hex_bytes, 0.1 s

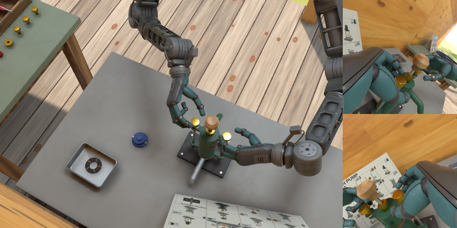R 48 942 448, 61 45 -65, -72 -1 -69, 40, tips 14 20 124, 24 75 125, 6 75 126, -10 40 65. L 151 942 388, -48 46 75, 85 2 53, 42, tips 15 -19 124, 24 -75 125, 6 -77 125, -10 -40 66. Base. Camera 1174, -2 90 44, 100 3 0

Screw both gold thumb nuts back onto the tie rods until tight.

7FC8057E87F380080678180679980080385F80080086D7FB8008008007FC8017E78008008007437FF8618008027A2800800794802800800800800800800
